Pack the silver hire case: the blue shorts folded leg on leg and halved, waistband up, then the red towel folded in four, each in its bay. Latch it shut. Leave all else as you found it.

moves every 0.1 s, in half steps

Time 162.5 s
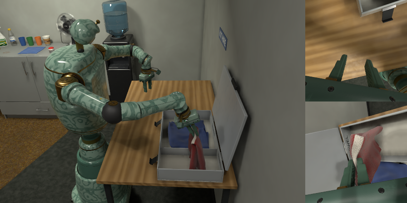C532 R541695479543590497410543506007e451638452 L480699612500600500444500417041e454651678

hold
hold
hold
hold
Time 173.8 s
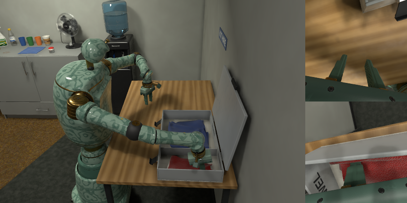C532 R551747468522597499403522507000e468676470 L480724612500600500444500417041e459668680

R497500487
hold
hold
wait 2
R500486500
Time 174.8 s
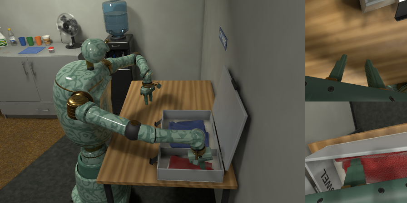C532 R551741467522597499403522507000e467673467 L480724612500600500444500417041e459668680

R499472539
R499478549
R498482555498500498500
R498488555
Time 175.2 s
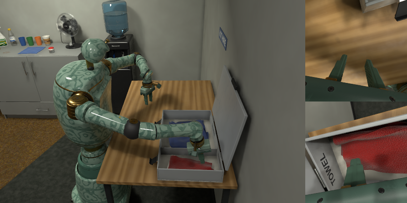C532 R551736477524597498403524507000e467670466 L480725612500600500444500417041e459668680

R497492549
R496494544
R497494540500500498500
R496496536
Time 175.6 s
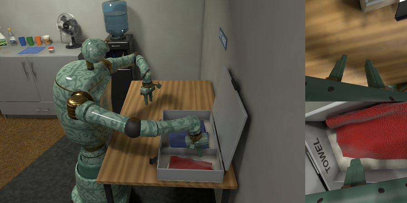C532 R551735487525597498403525508000e468669467 L480725612500600500444500417041e459668680

R495498532
R496498519
hold
hold
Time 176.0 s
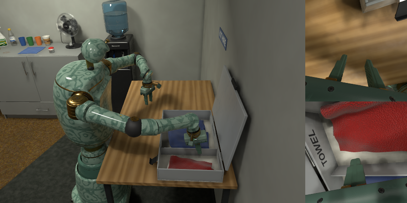C532 R550734491525597498404525508000e468669468 L480725612500600500444500417041e459668680

R500500500
R500500500
R499500496
R501502476
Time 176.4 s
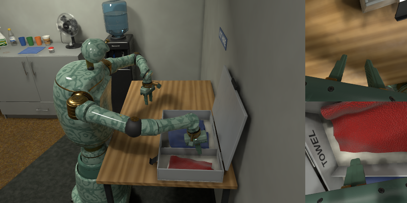C532 R550735491525597498404525507000e468669468 L480725612500600500444500417041e459668680

R504504456500500502500
R504508448
R503510451502500502500
R502512457502500502500
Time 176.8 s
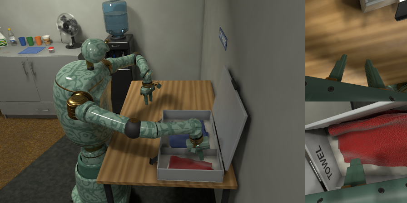C532 R551736481524597499403524508000e468670467 L480725612500600500444500417041e459668680

R501512461500500502500
R501514467500500502500
R500516471
R499520475
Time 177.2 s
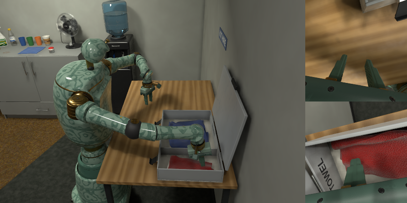C532 R551740473522597499403522508000e468672468 L480725612500600500444500417041e459668680

R499522479
R499520487
R501516494
R500516498
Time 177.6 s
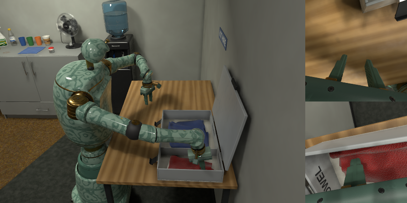C532 R551744470522597499403522507000e468674469 L480724612500600500444500417041e459668680

R498516500
R498510500
R500504502
R501500506
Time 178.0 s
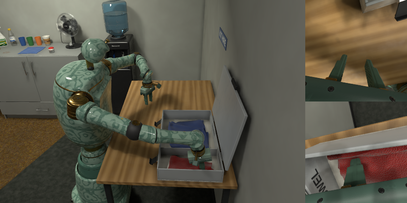C532 R551747471522597499403522508000e468676470 L480724612500600500444500417041e459668680

R500500508
R501500513
R500500516
R499498520
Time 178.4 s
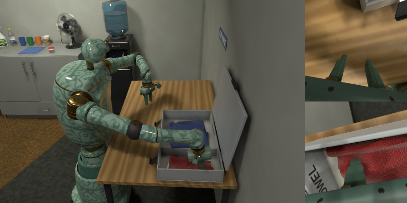C532 R552747473522597499403522508000e469676471 L480724612500600500444500417041e459668680

R501498521
R501500521
R501500521
R500498518
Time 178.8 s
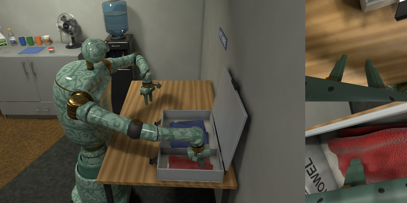C532 R552747478522597499403522508000e469676472 L480725612500600500444500417041e459668680

R501498515
R500498510
R499496506
R500488502
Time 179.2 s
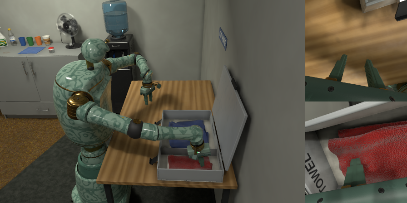C532 R552746480522597499403522508000e470675473 L480725612500600500444500417041e459668680

R498480502
R495472503
R493468503498500498500
R493466505500500492500
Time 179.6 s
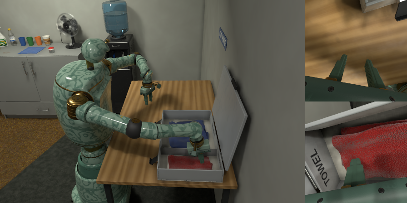C532 R551740480524597498403524507000e469672469 L480725612500600500444500417041e459668680

R488466509498500489500
R482462516499500487500
R478458524499500487500
R473458527499500487500
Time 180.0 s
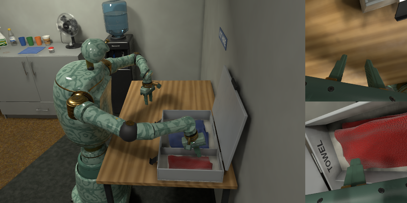C532 R548733484532595497406532507000e464668459 L480725612500600500444500417041e459668680

R473458529501500488500e475488464
R481474518
R492490506500500498500
hold
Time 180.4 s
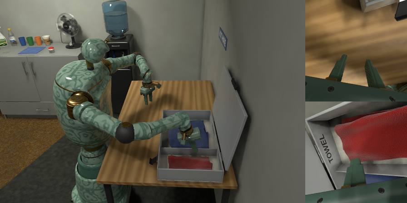C532 R545728488538593498408538507000e461666454 L480725612500600500444500417041e459668680

hold
R500498500 L498498500
R500488500e499488504 L498488500e500486500
R500472500e497472505 L498474500e496468499
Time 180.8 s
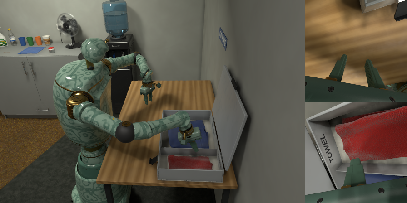C532 R545726488537593498408537507000e461666455 L480723612500600500444500417041e459667680

R498454500e494456509 L498458500500500498500e492454498
R496444501e493448511 L498446500e492446498
R498444502e493448511 L498446502e492444498
R500454500e495454511 L500456502e492450498
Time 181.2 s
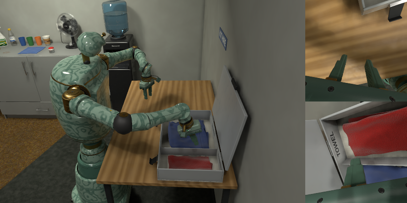C532 R545715488538593498408538507000e460655457 L479712612501600500444500417041e457656680

R500462500e495458511 L500462500e493456496
R500462500e495458511 L500460500e493456496
R498460500e495458511 L498460500e495456497
R498460500e496458509 L498460500e495456497
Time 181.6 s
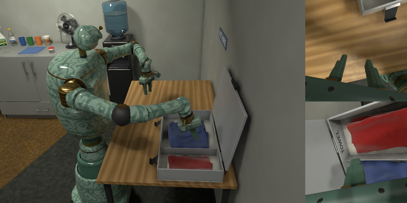C532 R545706488537593498408537507000e459646459 L480704612501600500444500417041e456647679

R500464500e496460509 L500462500e495458497
R500476500e497466512 L500472500e495464497
Re500480510 L500488500500500502500e497478497
hold
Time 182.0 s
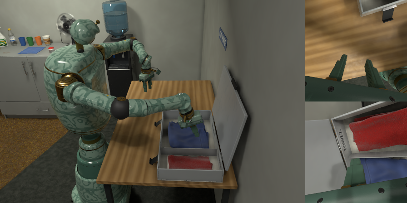C532 R545702488537593498408537507000e458639461 L480699612500600500444500417041e455639679

hold
hold
hold
B500500499
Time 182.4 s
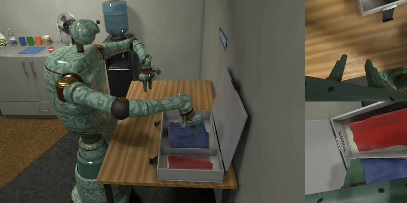C532 R545703487537593498408537507000e458639461 L480700612500600500444500417041e455640679

B500499493
B500499481
B501498467
B501497454
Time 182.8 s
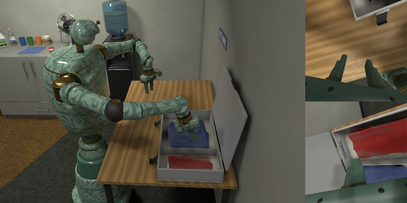C532 R541702479537593495408537512000e453639457 L482700606500600499440500420041e461640674

B501496443
B502495435
B502495428
B501495424
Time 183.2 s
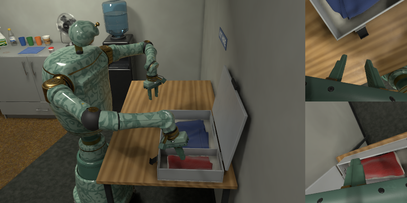C532 R520703445535593488413537531000e432639444 L490700582500600500424500435041e481640656

B501495423
R498498502 B502495426
B502495430
B501496437
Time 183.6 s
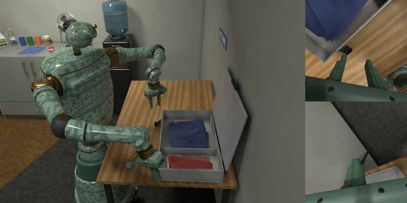C532 R492703416532593481421537549000e405639434 L492700556500600500412500453041e499640630

B501497448
B501497460
B501498473
B500499487
